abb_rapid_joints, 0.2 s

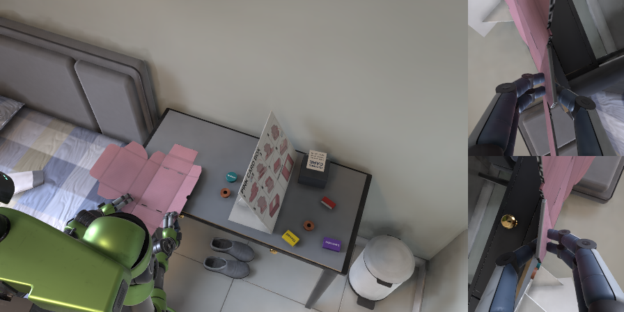R joints -16 -19 86 -31 -35 12, 490 -145 25, 95 20 -25, 15 43 89, 0, tips 0 -7 145, 12 9 146, -12 5 145. L joints -15 -11 80 -9 -30 -25, 529 65 26, 81 -52 -26, 3 48 -88, 0, tips 0 7 145, 12 -9 146, -12 -5 145. Torso joints 686. Base. Camera -199 -528 1633, 54 10 -84, 20 -98 1
T_ROB_R: MoveAbsJ [-16.4,-18.8,86.3,-30.9,-34.8,12.0], vmax, fine, tool0;
T_ROB_R: g_MoveTo 0.0;
T_ROB_R: Set_thumb [0.0,-7.2,144.5];
T_ROB_R: Set_index [11.5,8.5,145.9];
T_ROB_R: Set_middle [-11.5,5.2,145.1];
T_ROB_L: MoveAbsJ [-15.3,-10.6,79.9,-9.0,-29.6,-25.2], vmax, fine, tool0;
T_ROB_L: g_MoveTo 0.0;
T_ROB_L: Set_thumb [0.0,6.9,144.9];
T_ROB_L: Set_index [11.5,-8.7,146.3];
T_ROB_L: Set_middle [-11.5,-5.5,145.2];
Set_torso [685.9];
Set_base [0.0,0.0,0.0];

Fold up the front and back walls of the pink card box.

T_ROB_R: MoveAbsJ [-26.7,-17.0,87.2,-51.6,-51.1,18.8], vmax, fine, tool0;
T_ROB_R: Set_thumb [0.0,17.0,129.8];
T_ROB_R: Set_index [11.5,-11.0,136.4];
T_ROB_R: Set_middle [-11.5,-10.0,137.3];
T_ROB_L: MoveAbsJ [-25.1,-11.2,81.9,-47.1,-35.9,-1.6], vmax, fine, tool0;
T_ROB_L: Set_thumb [0.0,-18.5,129.4];
T_ROB_L: Set_index [11.5,14.5,134.3];
T_ROB_L: Set_middle [-11.5,9.9,136.4];
Set_base [-0.1,0.0,0.0];
